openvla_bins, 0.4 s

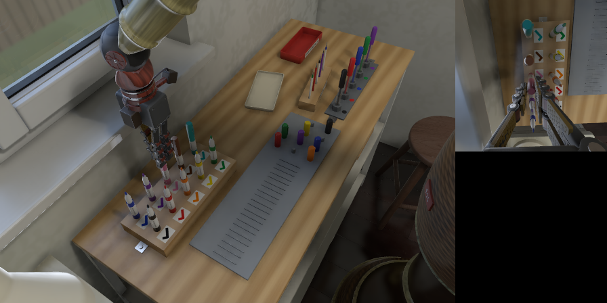R -153 6 818, 6 65 76, 83 39 -40, 14. Camera 755, -6 -65 -76

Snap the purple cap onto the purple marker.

128 128 128 128 128 128 53
